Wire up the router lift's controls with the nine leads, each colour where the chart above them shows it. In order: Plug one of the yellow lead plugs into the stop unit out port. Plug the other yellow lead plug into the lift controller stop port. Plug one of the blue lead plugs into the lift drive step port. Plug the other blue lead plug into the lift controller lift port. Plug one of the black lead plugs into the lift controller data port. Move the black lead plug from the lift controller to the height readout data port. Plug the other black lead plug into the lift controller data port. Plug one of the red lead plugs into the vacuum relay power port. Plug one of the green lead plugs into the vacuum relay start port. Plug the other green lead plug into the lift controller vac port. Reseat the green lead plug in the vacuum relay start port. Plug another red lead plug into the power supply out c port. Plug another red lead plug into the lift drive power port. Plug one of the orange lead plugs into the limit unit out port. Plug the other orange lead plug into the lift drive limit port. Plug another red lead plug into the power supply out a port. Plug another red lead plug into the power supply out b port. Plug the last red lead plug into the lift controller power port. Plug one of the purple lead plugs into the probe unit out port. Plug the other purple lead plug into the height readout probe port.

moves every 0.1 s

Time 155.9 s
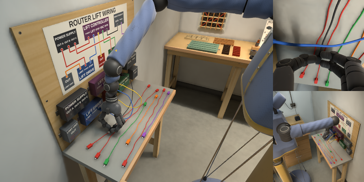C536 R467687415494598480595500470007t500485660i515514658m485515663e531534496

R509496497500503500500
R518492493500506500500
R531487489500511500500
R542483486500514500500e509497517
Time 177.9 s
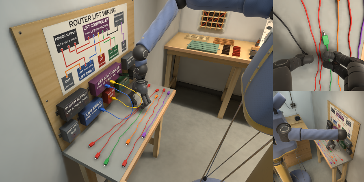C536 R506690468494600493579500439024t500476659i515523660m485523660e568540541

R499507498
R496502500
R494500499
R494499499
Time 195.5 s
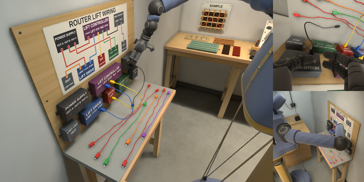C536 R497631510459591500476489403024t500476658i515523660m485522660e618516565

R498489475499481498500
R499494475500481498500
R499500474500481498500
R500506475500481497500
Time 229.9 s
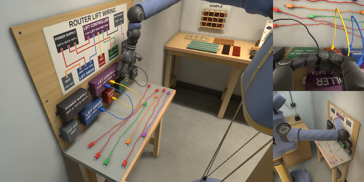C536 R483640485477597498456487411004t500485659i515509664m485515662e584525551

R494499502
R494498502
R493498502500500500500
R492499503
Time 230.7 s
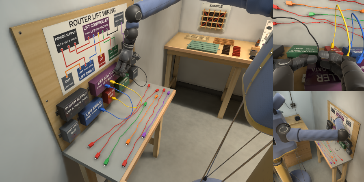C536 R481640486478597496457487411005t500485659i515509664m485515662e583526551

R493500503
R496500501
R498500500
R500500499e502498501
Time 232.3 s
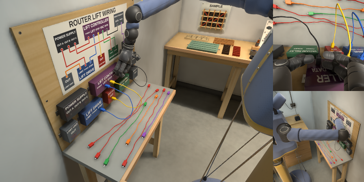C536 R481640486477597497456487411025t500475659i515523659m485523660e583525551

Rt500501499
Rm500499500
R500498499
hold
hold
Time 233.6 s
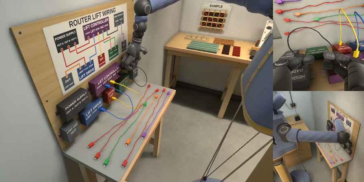C536 R494633498477597503439488422024t500476658i515523660m485522660e595521557

R537493533502519499500
R537494534502520498500
R536496535501519498500e533495512
R535498535501519498500e529486509
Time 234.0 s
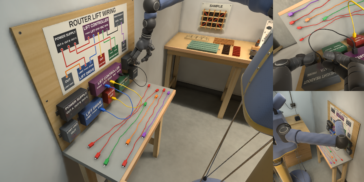C536 R510631513481598510419490442024t500476658i515523660m485522660e610520563

R532501534502520498500e524488507
R527506530502520498500e519498506
R522515525501519498500e512507504
R517522522501519498500e504510502
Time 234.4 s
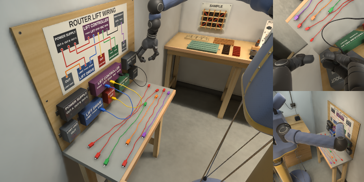C536 R521636526487598516406493468024t500476658i515523660m485522660e618517566

R512528516501519498500
R507533510501519498500
R505537505501519499500
R503540503501519499500
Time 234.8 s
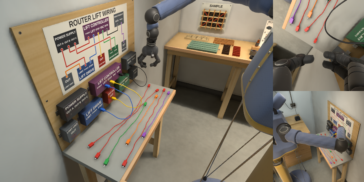C536 R524651531495598520400496495024t500476658i515523660m485522660e615524565

R503541501501519499500e479521494
R503542500501519498500
R502542499501519499500
R503542498500519499500
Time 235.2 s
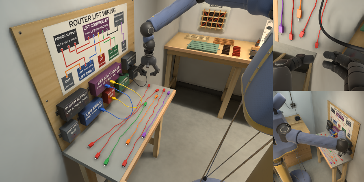C536 R525670532503598521403498524024t500476658i515523660m485522660e606534562

R503540498500518499500e484527492
R503538498500516499500e485524492
R502531498500512500500e488520493
R502521498500507500500
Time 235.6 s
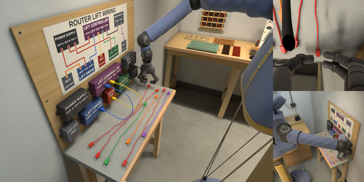C536 R526685531510598519410500543024t500476658i515523660m485522660e599544559

R500509499
R501503498
hold
hold
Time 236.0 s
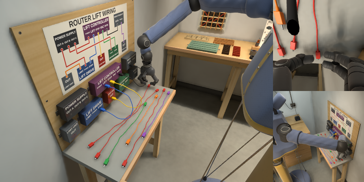C536 R526687531510598519410500544024t500476658i515523660m485522660e599545558

hold
hold
R501503498500496500500
R501507497500491500500
R501510497500492500500
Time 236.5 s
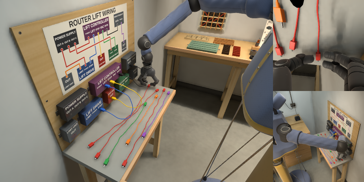C536 R526690531508598519407500537024t500476658i515523660m485522660e599546558

R500510497500495501500
R501509498
R501507499500499500500
hold
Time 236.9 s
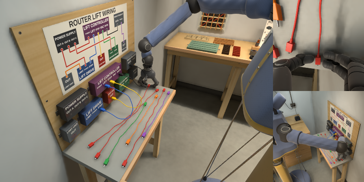C536 R526693530507598520406500534023t500476658i515522659m485522660e598549558

R500500498i500500501
R501500498
hold
Ri500501502
hold
Rt500504500i500497502m500496500
Rt500505500i500496501m500495500
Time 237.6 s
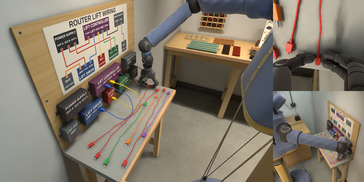C536 R526693530507598519406500534020t500478658i515521659m485521660e599549558

R501499499m500495500
Rt500503500i500496501m500495500
Rt500503500i500496501m500495500
Rt500503500i500496501m500495500
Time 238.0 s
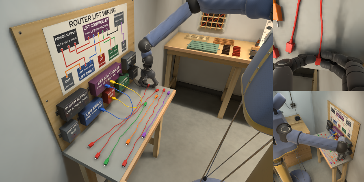C536 R526693530507598519406500534011t500482659i515516659m485516660e599549558

Rt500498500i500496501m500501500
Ri500496501
Ri500496501
Ri500495501
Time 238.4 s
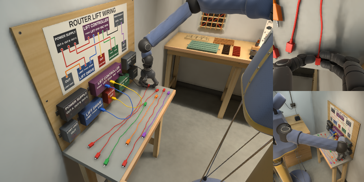C536 R526693530507598519406500534012t500480659i515511660m485517660e599549558

Ri500495501
Rt500502500i500500501m500499500
Rt500511495i500494496m500491496
Rt500521488i500487491m500484491
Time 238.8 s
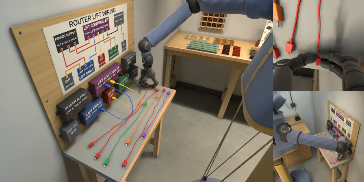C536 R526693530507598519406500534007t500482658i515509659m485516660e599549558

Rt500526482i500480487m500478487
Rt500525483
Rt500525483
hold
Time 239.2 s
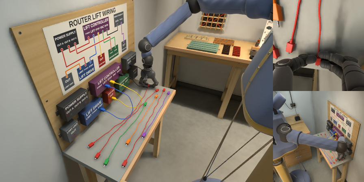C536 R526693530507598519406500534006t500483658i515509659m485515660e598549558

R501498499t500525482i500479487m500478487
hold
R500498499
R500498499t500523484i500481488m500480489
Rt500520487i500483491m500482491
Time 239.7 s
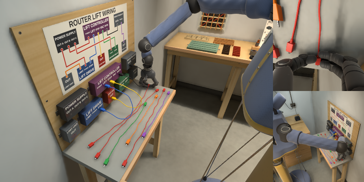C536 R526693530507598519406500534006t500483659i515509660m485515660e599549558

Rt500519488i500484491m500483491
R501498499
hold
Rt500521486i500483489m500483490
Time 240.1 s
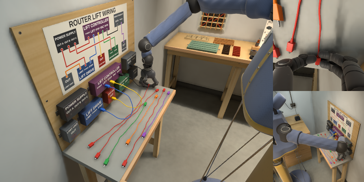C536 R526693530507598519406500534006t500483659i515509660m485514660e599548558

R500499499
Rt500524484i500481488m500481489
Rt500526482i500479486m500479487
Rt500527480i500478485m500478486
hold
Rm500477486
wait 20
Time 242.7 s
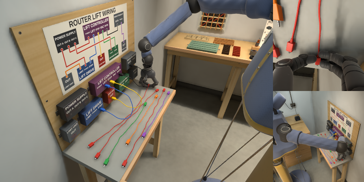C536 R526693530507598520406500534006t500483659i515509660m485514660e599548558

R501495498
R502490498500499500500
R508482494500496501500t500526481i500478486m500478487e508488505
R516477490501492502500t500523484i500480488m500480489e517486509
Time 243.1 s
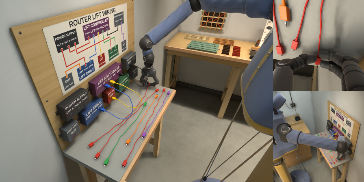C536 R528688529505598520405499530006t500484659i515509661m485514661e600546559

R525475485501488503500t500521487i500482490m500483491e526486512
R532477480501484503500t500522485i500481488m500481489
R531480477501482503500i500481488
R526485475501482503500
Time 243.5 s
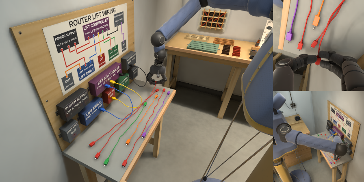C536 R540679521495597522400494507005t500484660i515509662m485514661e612541564

R520489472500482503500
R515492471500482504500t500523484i500479486m500480488e518499505
R509496469500482504500t500525482i500477484m500478486e512501504
R503499467499481503500t500527480i500475482m500475484e507506501
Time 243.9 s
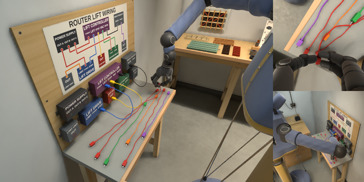C536 R545677509484597519403488481005t500485659i515509663m485515662e618540566

R496501465499481503500e501508500
R490504463499482504500e495508499
R482506461498482504500t500526481i500476483m500476485e490511496
R474506461498482504500e485512494
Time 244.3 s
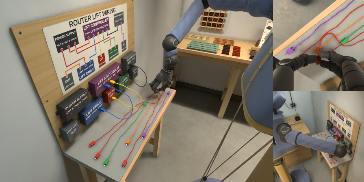C536 R539679493475596512412483456005t500485659i515510663m485515662e614544564

R468506463498482504500t500527480i500475482m500475484e481511492
R462506467498482504500e481510492
R457505475497482503500e483507492
R453502484497482503500e487504494
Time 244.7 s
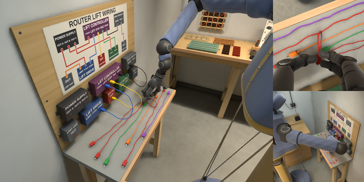C536 R522682481469595502427478435005t500485659i515510663m485515662e603547560

R451498496497482504500e494499498
R452492506497482504500
R455482513496483503500
R458475516496484503500e504486503
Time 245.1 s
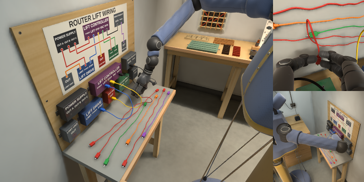C536 R502678484466593489447472420005t500485659i515510663m485515662e600545559

R464476516497487502500e499484501
R470481514498491502500
R478488510499495501500t500526481
R487495506t500524483i500477484m500477486
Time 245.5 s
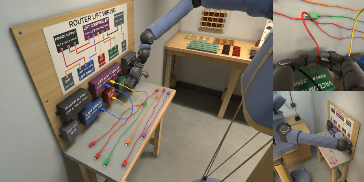C536 R491672489466592483458469415005t500485659i515510663m485515662e599540559

R494498502t500521486i500480486m500480488
Rt500520486
hold
hold
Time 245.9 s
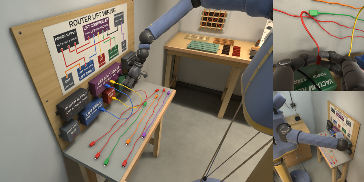C536 R490672490466592483458469415005t500485659i515510663m485515662e599540559

hold
R498498500502500501500
R495498502502500502500
R493498503502500503500
R493498503502501502500
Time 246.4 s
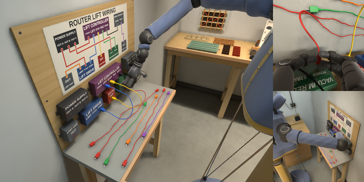C536 R488672491463592485459469414005t500485659i515510663m485515662e599540559

R494498502
R494499502
R494499502
R493499503t500523484i500478484m500478486
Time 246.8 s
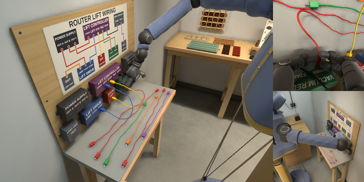C536 R485672492462592486458470414005t500485659i515510663m485515662e598541558

R492499503t500525482i500476483m500476485
R490498504t500527480i500474481m500474483
R489499505500500500500
R489499505e494499497
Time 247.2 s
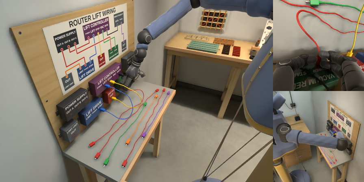C536 R484672493463592486459470414005t500485659i515510663m485515662e597541558

R488499505
hold
R492499503
R495499501
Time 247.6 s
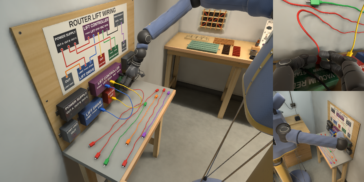C536 R484671493463592485459470414005t500485659i515510663m485515662e596540558

R497499500
R499499499
hold
hold
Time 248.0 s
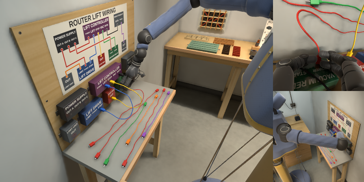C536 R484671493462592486459470414005t500485660i515510663m485515662e597540558

hold
R497499500
R495499501
R492499502
R490499503
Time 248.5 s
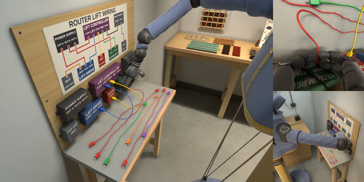C536 R484671493463592486459470414005t500485659i515510663m485515662e597540558

R488499504
R488499505
R491499504
R494499502
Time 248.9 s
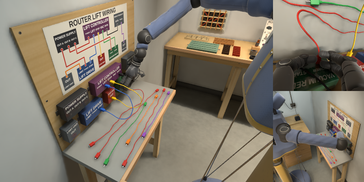C536 R484671493463592485459470414005t500485659i515510663m485515662e596541558

R496499501
R498499499
R498499499
R498499499
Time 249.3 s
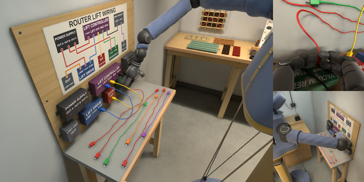C536 R484671493463592486459470414005t500485660i515510663m485515662e597541558

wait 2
Rt500524482i500478484m500477485
Rt500512491i500491491m500489492
Rt500497498i500507496m500502496
Rt500491501i500513498m500507498
Rt500490501i500514499m500508499
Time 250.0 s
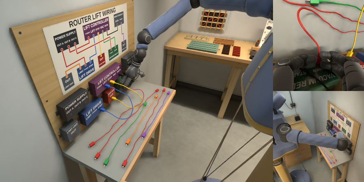C536 R484672493462592486459470414011t500482658i515514659m485517659e597541558

Rt500491501i500509501m500508501
Rt500497499i500503500m500506500
Rt500500499
hold
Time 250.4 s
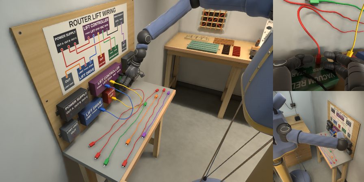C536 R484672493462592486458470414027t500475658i515523660m485526660e597541558

R500499499t500501500
Rt500501500m500501500
Rt500504499i500497499m500498499
R502497498t500507497i500495498m500494498
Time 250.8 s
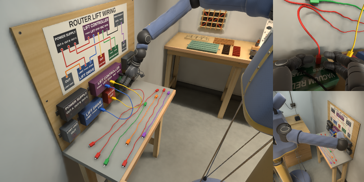C536 R483672493462592486458470414023t500478658i515522660m485525659e597541558

R504495498t500510496i500492497m500491497e500497500
R507492497t500507497m500494498
R512488496t500503499i500497499
R519490491t500491504i500506503m500504503
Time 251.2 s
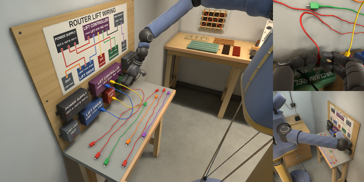C536 R487668492462591486458469414009t500485655i515516657m485519657e599539559

R527496481i500507503m500505504
R534504473m500505504e509506503
R537509467500501500500e507509502
R538512465m500500499e505511501
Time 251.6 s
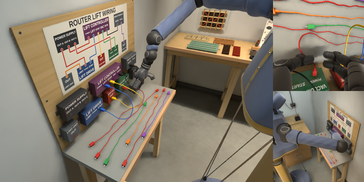C536 R501671481462592486458470415024t500476659i515522660m485524661e603540561

R540513464m500499499e504512500
R540513465500501500500
R541512466501502500500
R543512467501503499500e501517499
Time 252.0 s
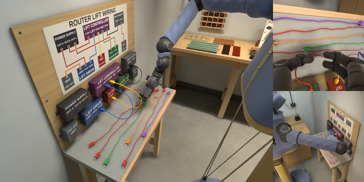C536 R518677467462592488456470415024t500476659i515522660m485523660e604546560

R543511468500503499500e500515498
R543510471501505499500e498516497
R544509476502508498500e495516496
R538505487502512498500e494510496
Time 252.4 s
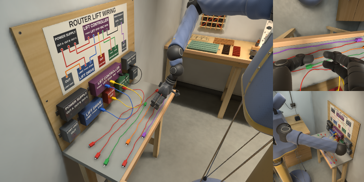C536 R536681456463593493447473420024t500476659i515522660m485523660e602553559

R528501500502515497500
R515496512503517496500
R502493521503518496500
R492491526503518495500
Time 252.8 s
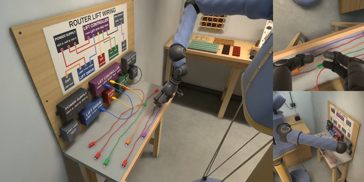C536 R542680463467594504428477434024t500476659i515522660m485523660e597552557

R486491527503518495500e481481494
R483491525503519495500e478482492
R482493522502519495500e479484491
R481494518502519495500
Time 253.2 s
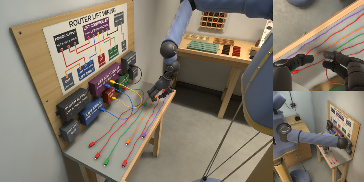C536 R535677473476596514412484455024t500476659i515522660m485523660e589545553

R481496513502519495500
R483498506502519495500
R485501500501518495500
R488504493500518495500
